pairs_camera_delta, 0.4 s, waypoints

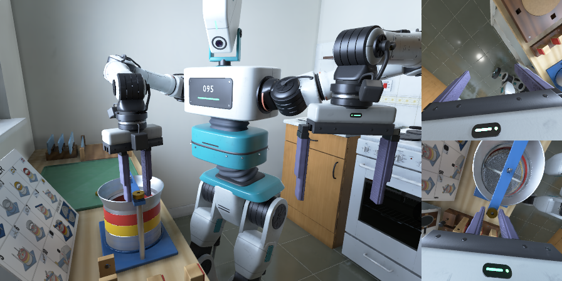R -182 131 633, 0 97 24, 77 -15 61, 38. L 238 100 476, -1 97 24, -100 -3 8, 128. Base. Camera 484, 1 -97 -24

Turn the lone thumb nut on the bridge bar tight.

R: position x=+2 y=+0 z=+0 rotation rx=+0.2 ry=-25.2 rz=-6.2 | L: position x=+0 y=+0 z=+1
